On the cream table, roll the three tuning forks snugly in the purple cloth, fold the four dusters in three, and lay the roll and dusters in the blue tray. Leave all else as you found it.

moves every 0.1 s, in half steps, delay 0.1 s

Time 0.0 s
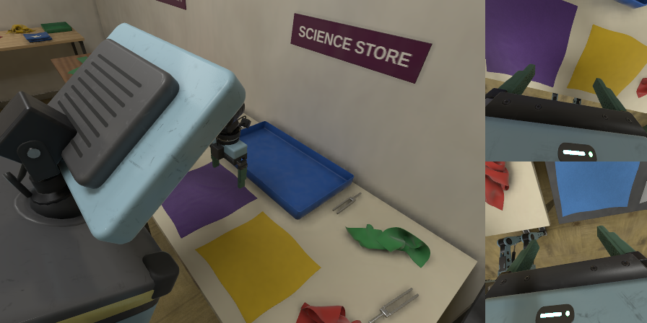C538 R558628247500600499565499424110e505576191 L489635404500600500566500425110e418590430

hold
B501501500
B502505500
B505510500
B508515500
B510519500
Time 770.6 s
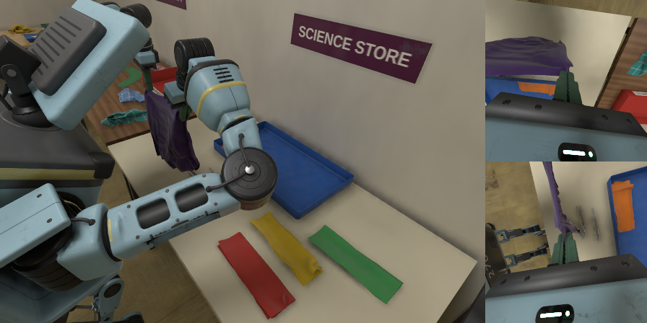C538 R458598421474590534579500561002e502583341 L420597470500600500449500586002e348566485

hold
hold
hold
hold
R499500498 L497502497500492500500
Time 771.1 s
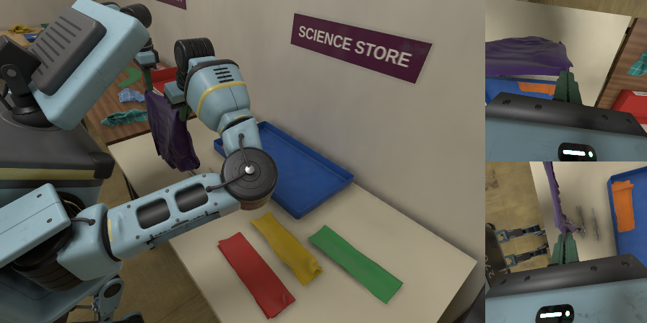C538 R458598421474590534579500561002e502583341 L420597470500600500449500586002e348566485

R496502495497500499500 L496502495499484503500
R495502491 L493502494497480503500
R495502491 L493502492497478503500
R495502491499498498500 L492504490497474503500
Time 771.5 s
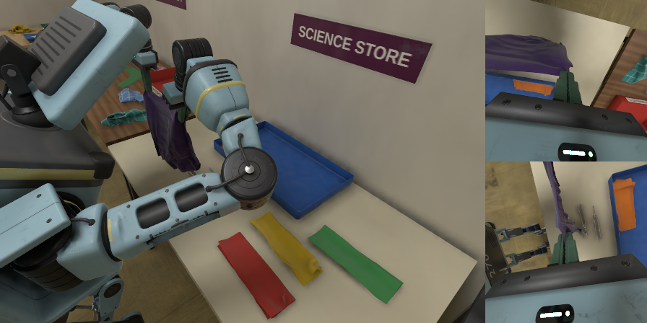C538 R457598419475591533579500561002e502583341 L418598469498600498436500577002e348566485

R494504490497498499500 L494504490495472504500
R493504488497500499500 L494504490495470504500e492492497
R494504490497500499500 L492504490495468504500
R491502488e500490494 L491502488495468504500
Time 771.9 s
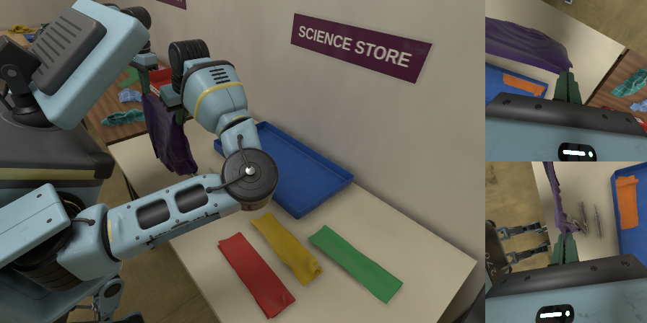C538 R456599417476592532579500561002e502583340 L417599467497600494422501562002e346565485

R491504488497500499500 L491504488495468504500
R493504488497500499500 L491504488495468504500
R494504490 L494504490495468504500
R494504490499498498500 L494504490495468504500
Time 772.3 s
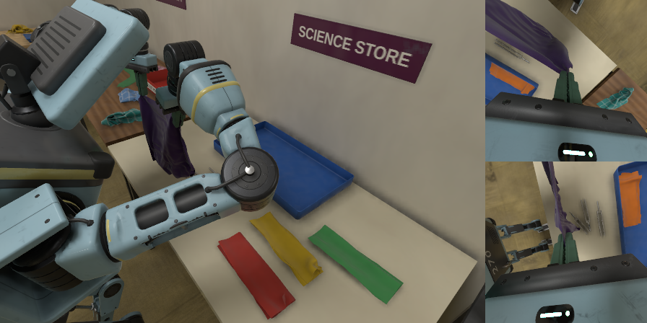C538 R454600415476592530579500561002e502582339 L416600464496599490409500542002e345564485

R494504490 L492504490494468502500
R494502490497500499500 L492502490494468502500
R492502490 L493502492494470502500e484496498
R493504492 L495504491494470500500
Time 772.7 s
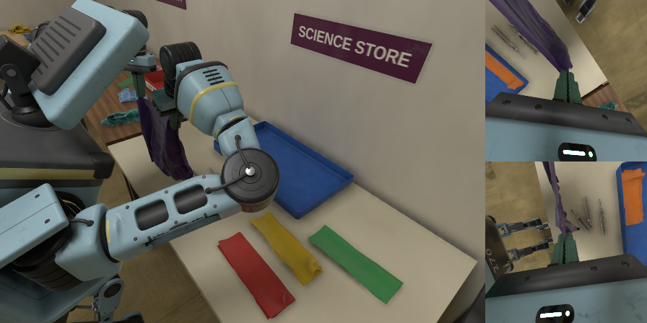C538 R452601413477593529579500561002e502582338 L414600462497599484401500517002e342565485

R495504491499500498500 L494502490493468498500e481512505
R494502490 L494502490493468498500e483522511
R494502490 L492504490493468498500
R494504490498498501500 L494504490491466499500e479518508
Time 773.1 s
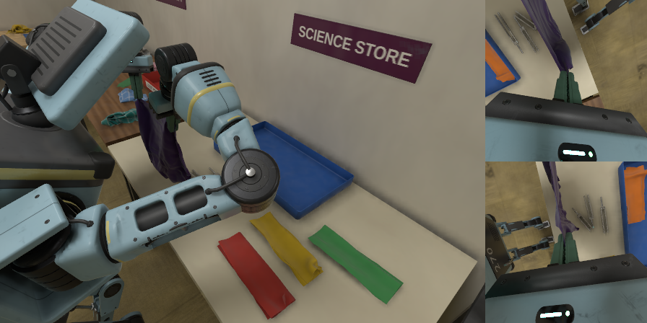C538 R451601411478593529579500561002e502582337 L413601460503598480400502496002e339567486

R494504490 L494504490491466499500e481520507
R494504490497500499500 L495502491491466499500e479518506
R492502490 L492504490493466498500e477512502
R492502490 L494502490493468498500e478516504
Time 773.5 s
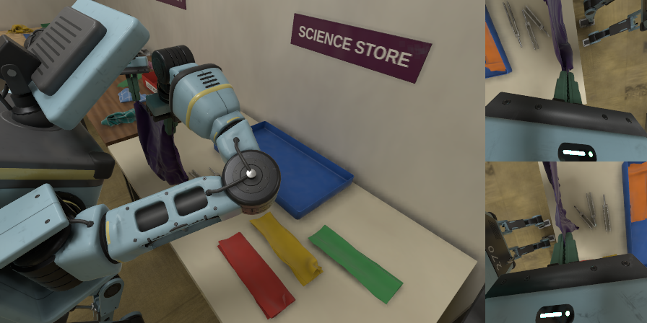C538 R450602409478594527579500561002e503582337 L411602458509596475405502470002e334571487

R495502491 L495502491493470498500e483522506
R497502493 L495502493493472498500
R495502493499500498500 L495504493493474498500
R495502493 L495502493493478498500
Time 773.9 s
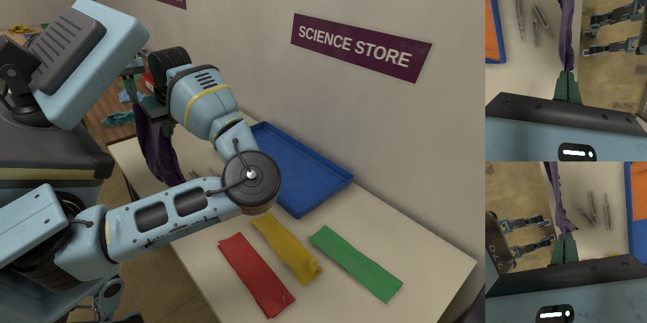C538 R449602407479594527579500561002e503581336 L410602456516595473413501451002e330574488

R495502493 L495500493496480500500
R498502494 L496500495497482499500
R499500496 L499502496497486499500
hold
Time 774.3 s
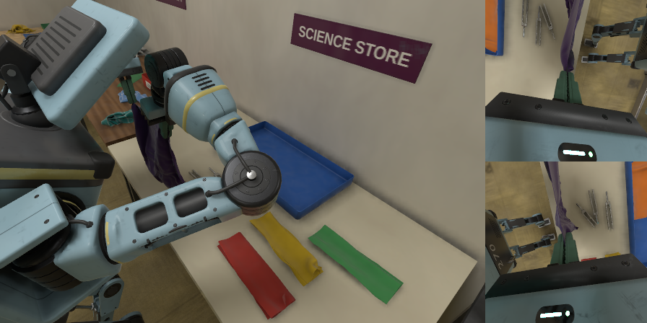C538 R448603406479594527579500561002e503581336 L410603455521594473420500439002e327575488

hold
R500500500
hold
hold
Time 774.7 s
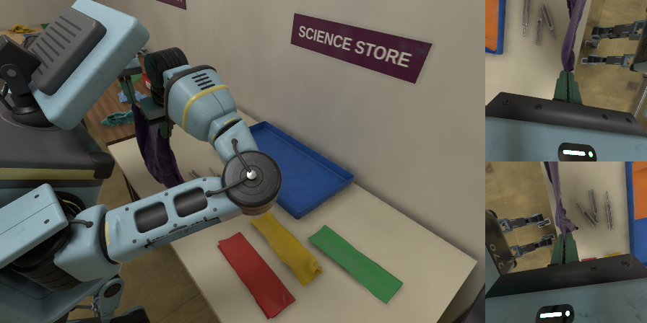C538 R448603406479594527579500561002e503581336 L410603455521594473421500439002e327575488

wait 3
B500503500
B500508500
B501513500
B502518500
